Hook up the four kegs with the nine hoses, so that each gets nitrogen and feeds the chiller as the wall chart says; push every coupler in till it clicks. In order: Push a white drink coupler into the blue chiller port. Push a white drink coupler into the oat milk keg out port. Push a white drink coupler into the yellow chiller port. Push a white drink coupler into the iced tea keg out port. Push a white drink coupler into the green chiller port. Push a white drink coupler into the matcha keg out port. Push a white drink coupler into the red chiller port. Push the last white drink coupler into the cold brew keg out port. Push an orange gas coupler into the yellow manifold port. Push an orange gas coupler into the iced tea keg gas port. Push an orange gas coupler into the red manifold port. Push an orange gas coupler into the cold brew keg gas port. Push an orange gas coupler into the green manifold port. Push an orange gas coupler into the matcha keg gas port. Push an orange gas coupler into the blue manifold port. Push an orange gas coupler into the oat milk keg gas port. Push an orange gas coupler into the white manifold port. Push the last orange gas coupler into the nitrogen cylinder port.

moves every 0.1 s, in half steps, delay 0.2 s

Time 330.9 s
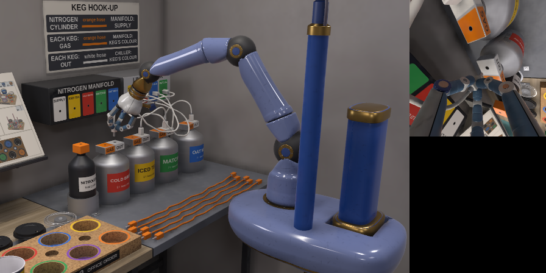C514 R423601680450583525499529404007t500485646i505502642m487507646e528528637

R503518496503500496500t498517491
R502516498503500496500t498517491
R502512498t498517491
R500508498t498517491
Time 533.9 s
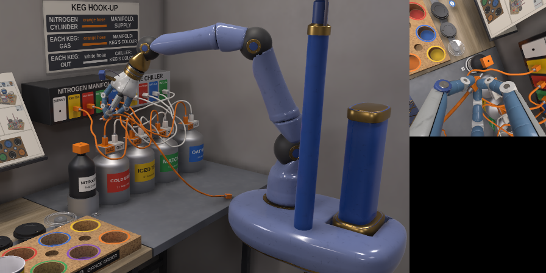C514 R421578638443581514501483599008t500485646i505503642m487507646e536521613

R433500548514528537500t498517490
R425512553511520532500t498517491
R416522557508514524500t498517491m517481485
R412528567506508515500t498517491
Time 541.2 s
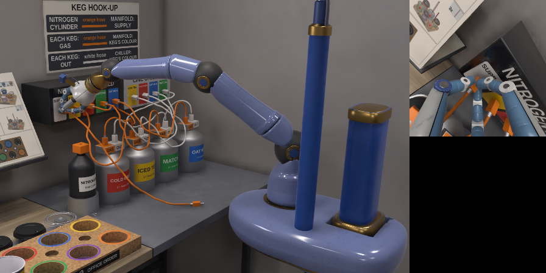C514 R379583668426558534525477594007t500486646i504502641m487507645e503547623

R500506502i501501500m499500500
R500504500t500499500i502501500m499500500
R507494497t500499500i502502500m498501500
R517480493t500497500i503502501m497501500
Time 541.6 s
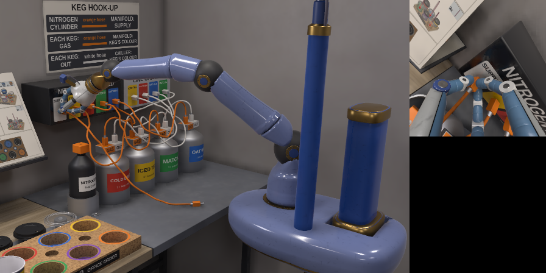C514 R380583668426558534525477594010t500483646i505502641m485509646e504545622

R533464487t500497499i503502500m496501499
R544450479t500499499i501501500m499500500
R551436472i505503502
R562430468500500498500t500500501i507504504
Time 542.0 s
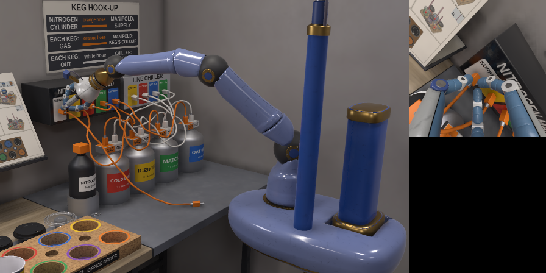C514 R386577665425558534525477594016t500480646i508504642m482510645e510539620

R585454463503498494500t500499501i508505504m500500501
R605488462506496487500i506504503m500501501
R613508466511488471500
R610512469513482458500i502501501
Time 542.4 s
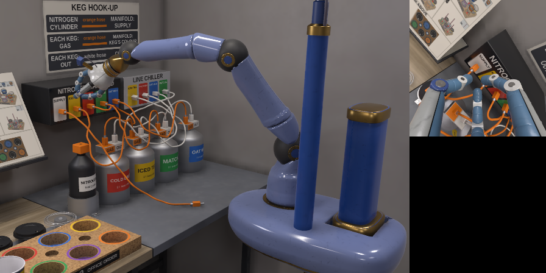C514 R403568658427559534522474594022t500480646i515509645m482510646e526526614

R599510476512478449500
R589508478510478449500
R580508479506476448500
R578508480504474448500
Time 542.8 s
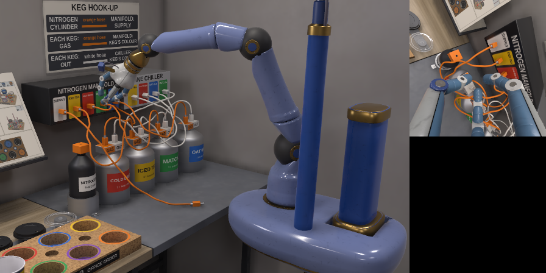C514 R424570652443577530499463593024t500480646i517510646m483510647e538520614

R576508482504472450500
R574508482504470450500
R574508482502468452500
R574510482500466451500
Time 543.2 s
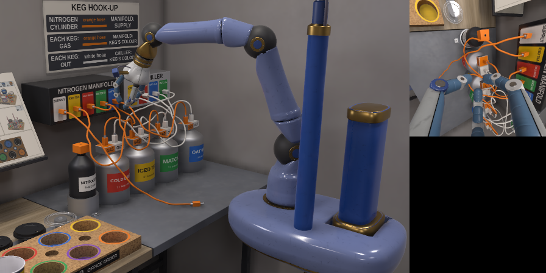C514 R439572649464590525472464589024t500480646i517510646m483510647e540519615

R574510484498466453500
R574510484497466455500
R573518486497462457500
R575528488497460457500
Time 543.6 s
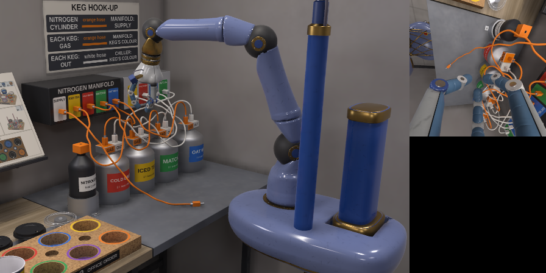C514 R455574645489597520442478578024t500480646i517510646m483510647e541519615

R573544500499458459500
R565558509498458463500
R554572519496458465500
R540580527492458462500
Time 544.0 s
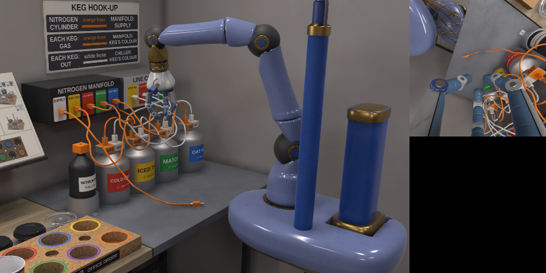C514 R471582643511598519418498558024t500480646i517510646m483510647e543518616

R530582529488462462500
R527580531484466461500
R529580531482468461500
R529586533480468460500
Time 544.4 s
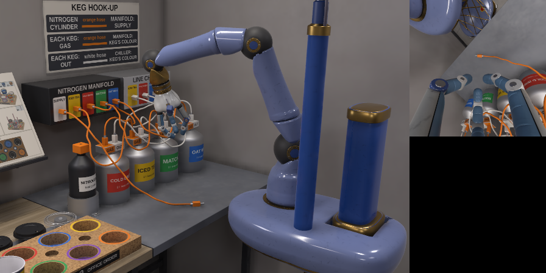C514 R481600650534592517408529528024t500480646i517510646m483510647e535521618

R531592535476468462500
R533598536476470464500
R527608535477474468500
R519614533480480472500
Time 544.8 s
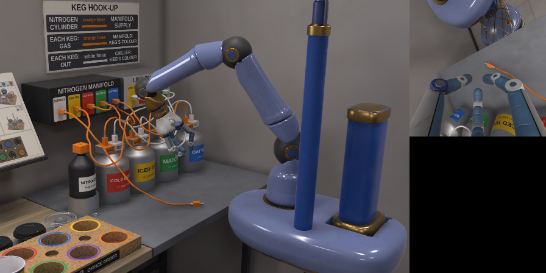C514 R488619657556582513417556500024t500480646i517510646m483510647e520530623

R503620529488490484500
R491616521
R488588512500500502500i501501500
R491556507
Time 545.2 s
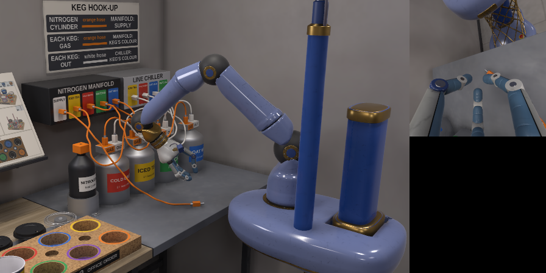C514 R489643663566574511427567488024t500480646i517510646m483510647e505545630

R495526503
R498508502
hold
hold
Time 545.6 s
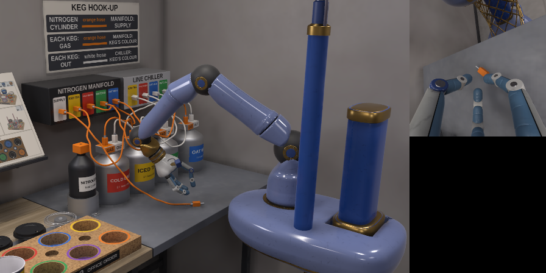C514 R488651664565575511426566487025t500480646i518511646m483510647e502550632

R508508501500496498500
R518520501501492494500
R524528502501490492500
R524528502503492492500
R524530502503494494500
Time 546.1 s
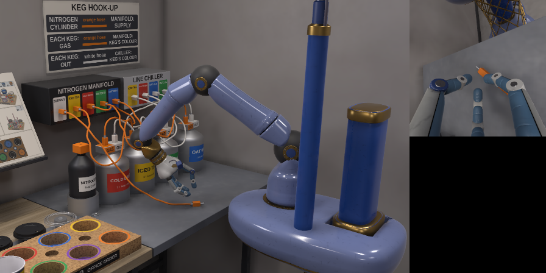C514 R490653664567573514428568485025t500480646i518511646m483510647e501551631

R522530502
R516528503
R508524501
R502518500
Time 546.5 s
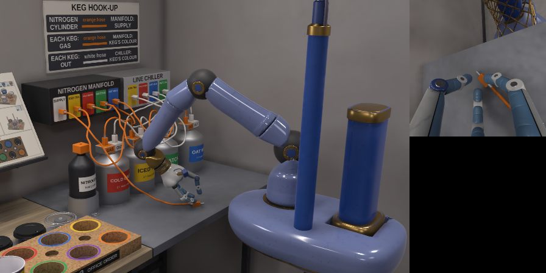C514 R495660665569571517431571484025t500480646i518511646m483510647e499554631

R500514500
R500510500
R500506500
Rm499502500
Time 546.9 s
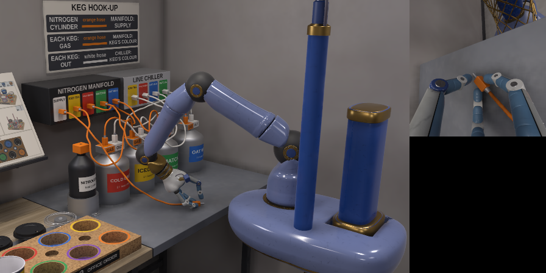C514 R496663665569571517431571484024t500480646i518510646m483509646e498556631

Ri500502501
Rm499503501
Rm499504501
Ri501504502
Rm499505502
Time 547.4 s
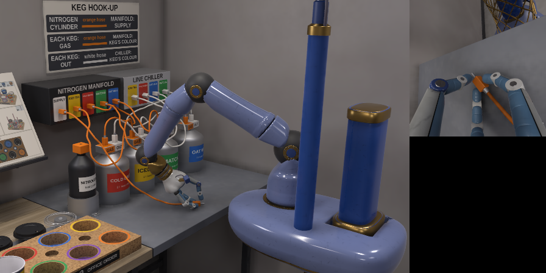C514 R496663665569571517431571484023t500480646i517508646m483508646e498556631

Rm498505502
R500500500i501505502
Rm498506502
Rt500503500i498502501m501502501
Rt500505500i496499500m504499500
Rt500503500i499500500m502500500
Rt500504498i494497497m506497497
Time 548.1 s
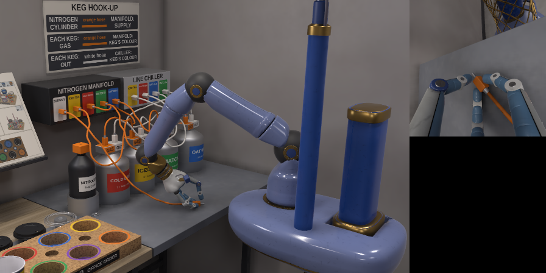C514 R496663665569571517431571484023t500480646i517509647m483509646e498556631

Rt500508496i488494494m512494494
Rt500512494i482491490m517491490
R500498500t500511494i482491489m518492490
R500490500t500508496i482492490m518493490
